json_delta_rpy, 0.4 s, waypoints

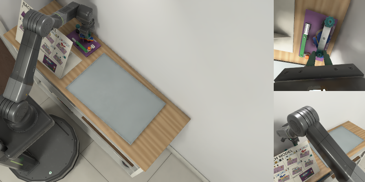R 697 150 938, 0 0 -100, 94 33 0, 25. Base. Camera 96 -619 2376, 35 18 -92, 67 -73 11

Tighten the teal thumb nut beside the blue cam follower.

{"arm": {"position": {"x": -1.0, "y": -0.2, "z": -1.0}, "rotation": {"roll": -0.1, "pitch": 0.0, "yaw": -43.9}, "grip": 0.00}, "base": {"forward": -0.1, "left": 0.0, "turn_left": 0.0}}
